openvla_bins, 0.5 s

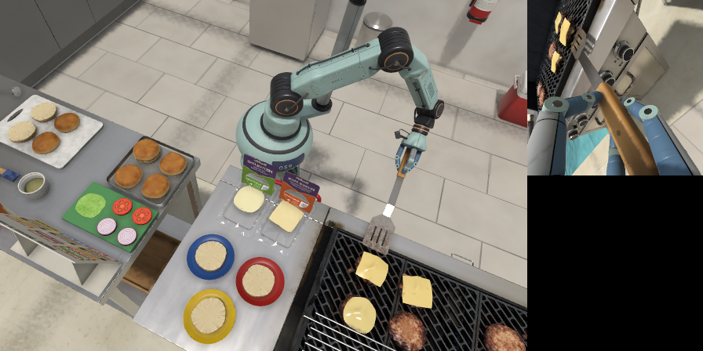R 535 -20 1308, -35 93 15, 19 -9 98, 13, tips 0 -28 145, 4 6 146, -5 6 146. Base. Camera 1121, 5 -54 -84

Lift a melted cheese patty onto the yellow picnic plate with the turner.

80 209 77 121 124 129 80 128 128 128 128 128 128 128 128 128 128 128 128
